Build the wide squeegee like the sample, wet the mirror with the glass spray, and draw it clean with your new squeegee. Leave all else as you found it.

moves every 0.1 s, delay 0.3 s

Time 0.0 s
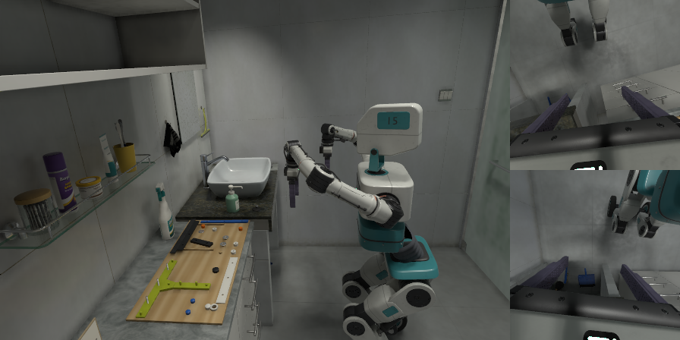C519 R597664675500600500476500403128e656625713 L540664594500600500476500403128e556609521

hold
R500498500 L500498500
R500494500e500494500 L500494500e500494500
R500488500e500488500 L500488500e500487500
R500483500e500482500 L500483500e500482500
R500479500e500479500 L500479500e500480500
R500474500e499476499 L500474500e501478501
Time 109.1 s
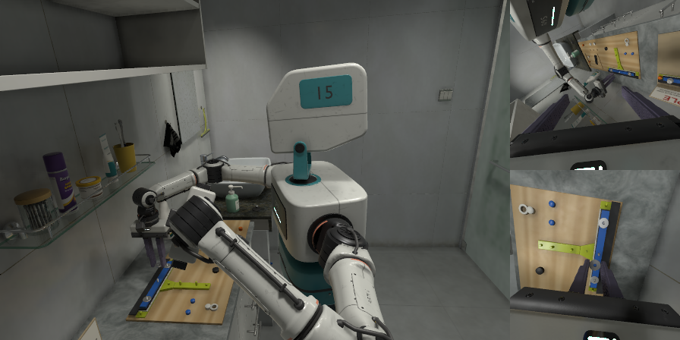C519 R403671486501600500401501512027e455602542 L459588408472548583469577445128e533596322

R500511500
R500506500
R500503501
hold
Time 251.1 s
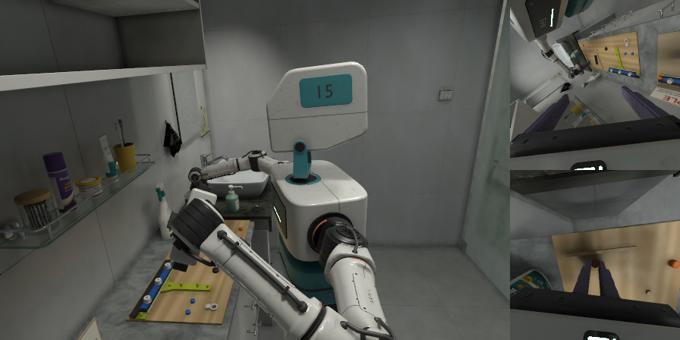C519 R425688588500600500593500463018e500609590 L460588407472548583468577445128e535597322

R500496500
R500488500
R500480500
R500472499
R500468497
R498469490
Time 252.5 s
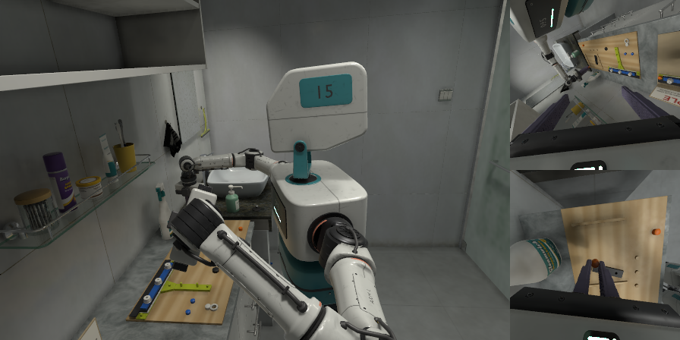C519 R421668567500600500593500463018e494607588 L460588407472548583468577445128e535597322

R491501448499499500500
R491501447499497500500
R491500447500496500500
R491499448500496500500 L500500500
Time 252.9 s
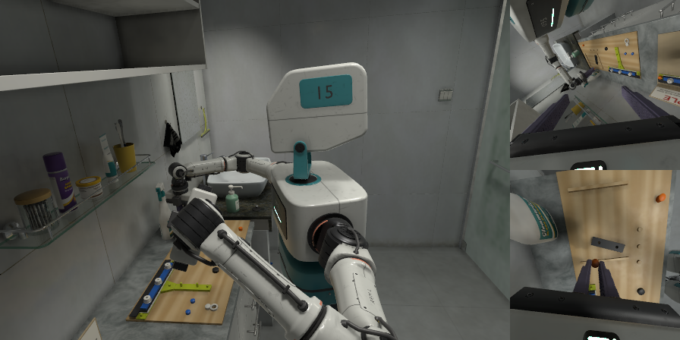C519 R417668544500600500593500463018e484607581 L460588407472548583468577445128e535597322

R490499448499496500500
R490500448499496501500e475499468
R491500448500496501500e476498465
R491500447500496500500e477499461
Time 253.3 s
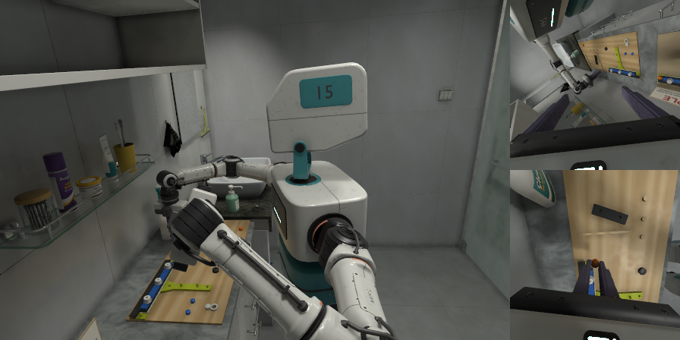C519 R412668521501600500595500469018e471608570 L460588407472548583468577445128e535597322

R491500447499496500500e478498458
R491500448499496501500
R490500448500496501500
R490499447500496501500
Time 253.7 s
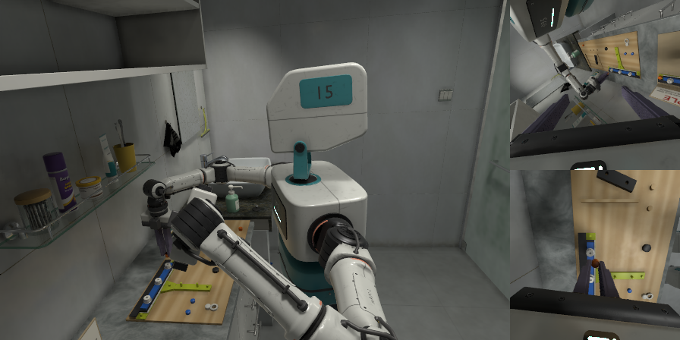C519 R408668501501600500596499474018e460608554 L460588407472548583468577445128e535597322

R491500447500496501500
R491500448499496501500
R491501450499496501500
R491504454500496501500
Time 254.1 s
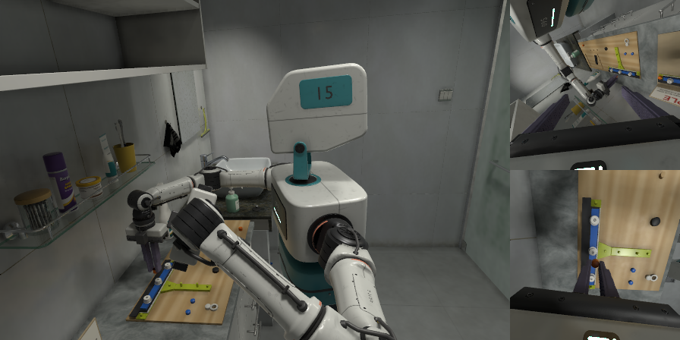C519 R404668475501600500598500480018e453607534 L460588407472548583468577445128e535597322

R492507460500497501500
R495513472500498501500
R497519483
R498523492
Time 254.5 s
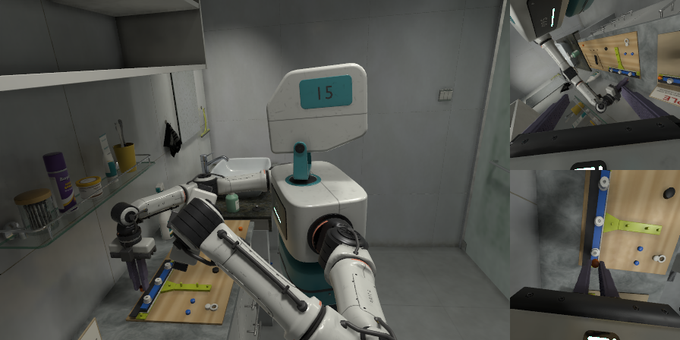C519 R400669454500600500599500486018e451606511 L460588407472548583468577445128e535597322

R498521497
R499516500
R500511500
R500506500
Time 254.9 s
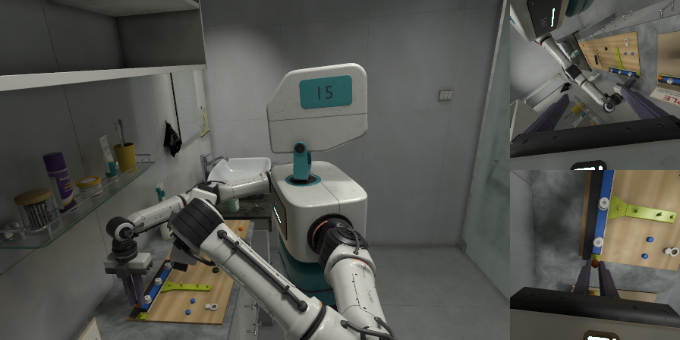C519 R398678447500600500599500488018e453609498 L460588407472548583468577445128e535597322

R500503500
hold
hold
hold
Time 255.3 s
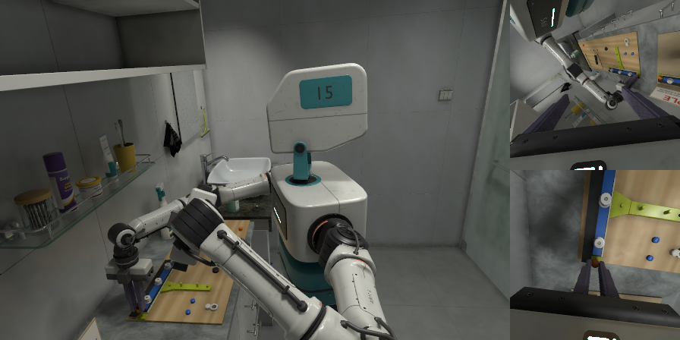C519 R398682447500600500599500488018e454611498 L460588407472548583468577445128e535597322

R501500500500499499500
R501501500
R501503499
R501505499
R501505500
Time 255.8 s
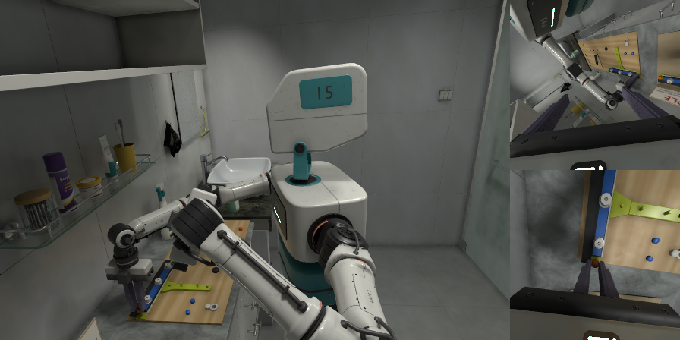C519 R398682447500600500599500488018e454611498 L460588407472548583468577445128e535597322

R500505500
R500505500
R500505500
R500505500
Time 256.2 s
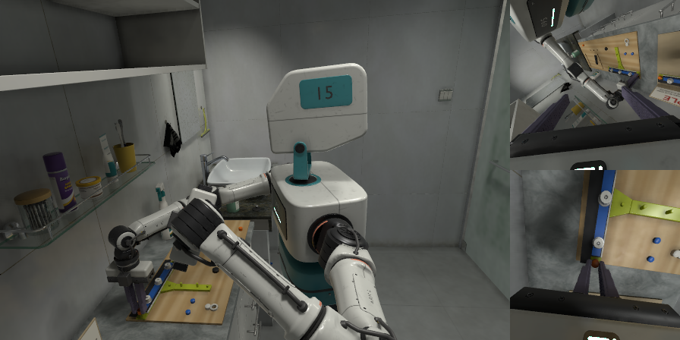C519 R399684447500600500599500488018e454612497 L460588407472548583468577445128e535597322

R500506500
R500505500
R500504500
R500504500
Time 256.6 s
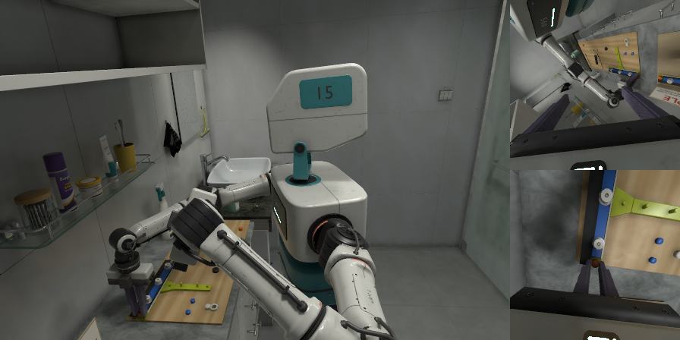C519 R399686447500600500599500488018e454613497 L460588407472548583468577445128e535597322

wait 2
R500508500
R500511500
R500513500
R500515500
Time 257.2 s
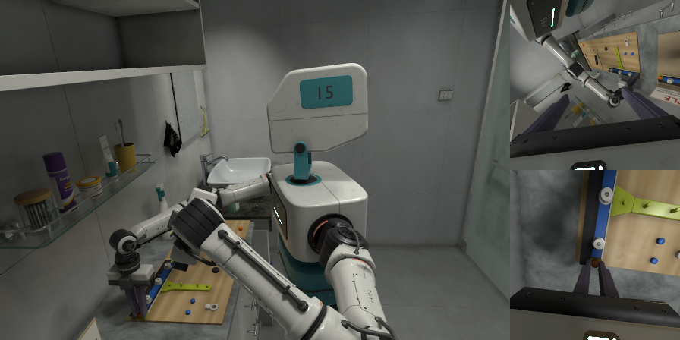C519 R399687447500600500599500488018e454614497 L460588407472548583468577445128e535597322

R500517500
R500519500
hold
hold
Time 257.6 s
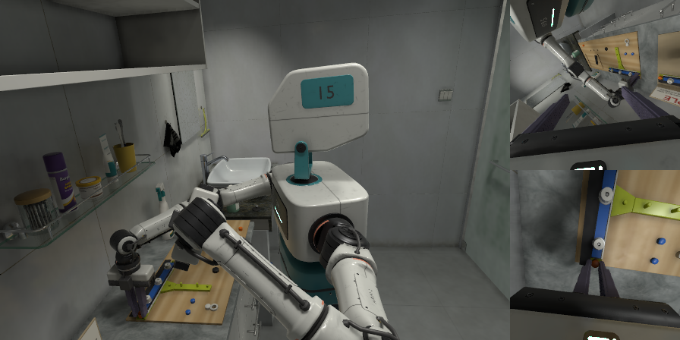C519 R399687447500600500599500488018e455614496 L461588407472548583468577445128e535597322

R500514500
R500509500
R500504500
R500501500499500499510
R500500500
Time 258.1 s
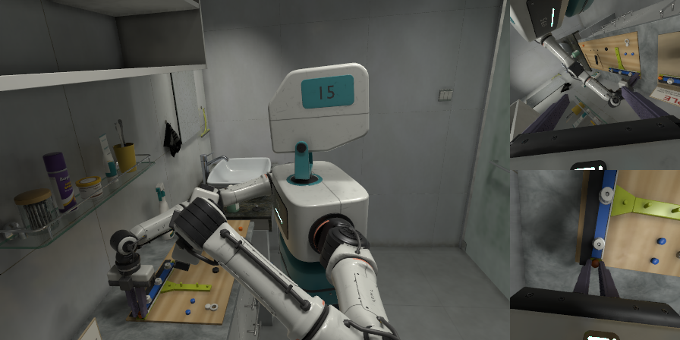C519 R399687447500600500599500488018e455614496 L461588407472548583468577445128e535597322

hold
R500500500500500500500
hold
hold
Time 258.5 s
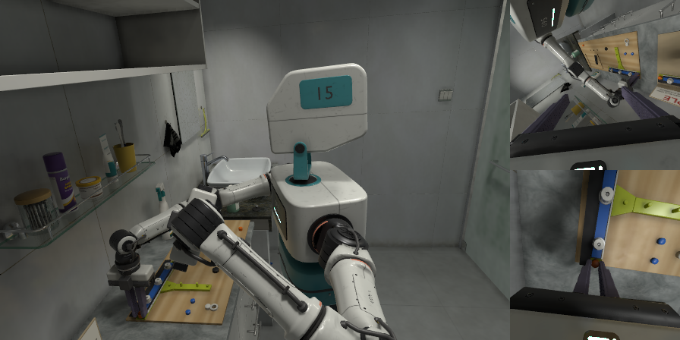C519 R399687447500600500599500489018e454614497 L460588407472548583468577445128e535597322

hold
R500498500
R500495500
R500488500
R501481500
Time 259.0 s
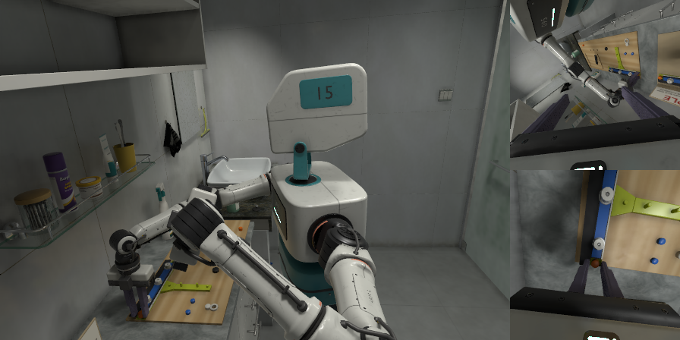C519 R399687447500600500599500489028e454614497 L460588407472548583468577445128e535597322

R501473501500499500500
R502469504500498500505
R506471512500496500500
R511477520500494500500
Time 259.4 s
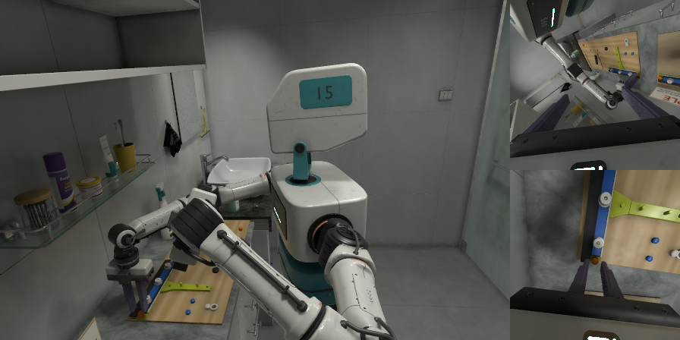C519 R399681447500600500599500489028e454612498 L460588407472548583468577445128e535597322

R517486531500490499500
R522494540500487499500
R525498545500485499500
R527500548500483499500
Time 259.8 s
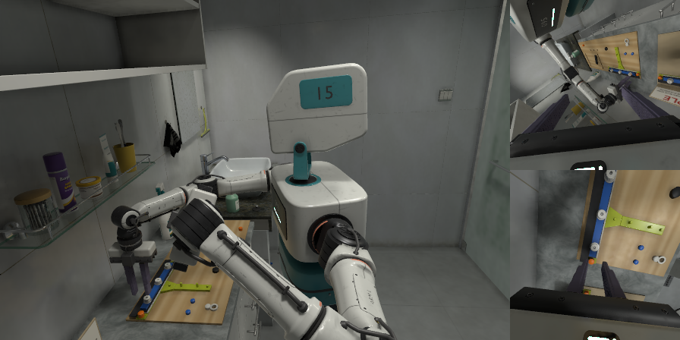C519 R401670452500600500600500494033e451606508 L460588407472548583468577445128e535597322

R527501549501483499500
R527502549501483499500
R527501548500483499500
R527501548500484499500
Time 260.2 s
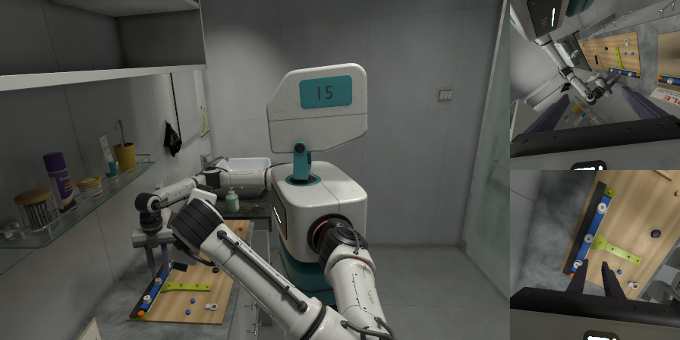C519 R413668473499600499598501520033e453607534 L460588407472548583468577445128e535597322

R527501548501484499500
R527501548501483498500
R527501548500483498500
R526501548500483499500
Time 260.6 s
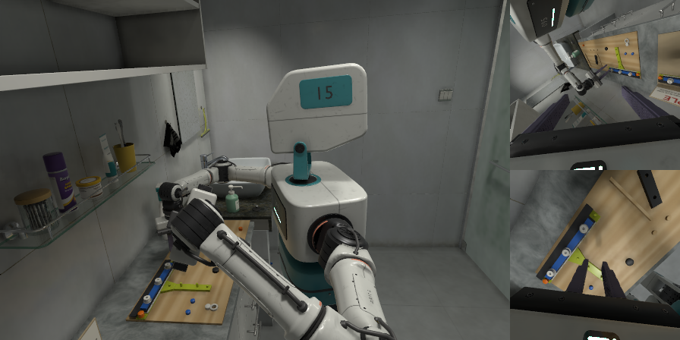C519 R425668494499600499590501543033e461608557 L460588407472548583468577445128e535597322

R526501548501484500500
R527501548501484499500
R527500548500484499500
R526500548500483499500
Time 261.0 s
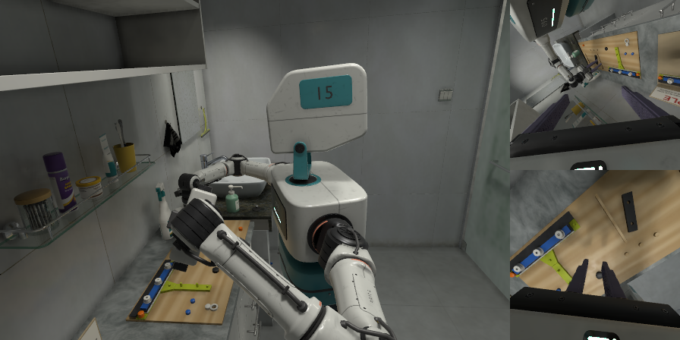C519 R437668514499600499576501564033e476608575 L460588407472548583468577445128e535597322

R526500548501483499500
R526500548501484499500
R527501548500484500500
R527501548500483500500
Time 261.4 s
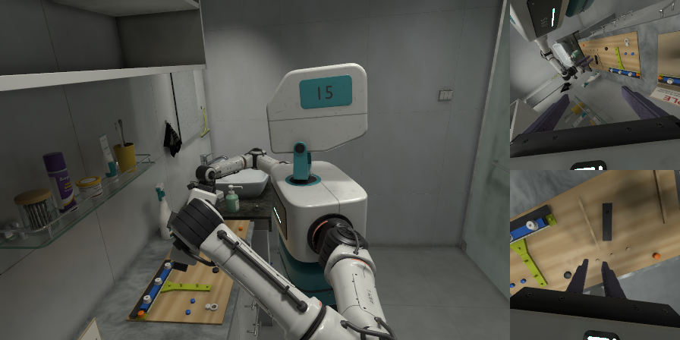C519 R449668535500600499558501581033e498606589 L460588407472548583468577445128e535597322

R526500548501483499500
R526500547501484499500e550496501
R524503543500485500500e545498497
R521506538500486500500e538499496
